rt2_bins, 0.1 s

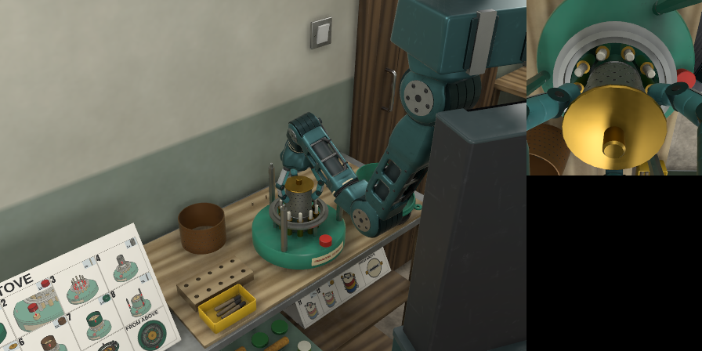R 483 119 181, 2 -1 -100, -99 11 -2, 72, tips 0 -45 153, 39 22 152, -37 21 152. Base. Camera -667 501 1008, 82 -20 -54, -26 -97 -3

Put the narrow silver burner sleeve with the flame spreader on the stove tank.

0 128 128 137 128 128 129 96 128 124 128 132 130 128 124 130 128 128 128 128
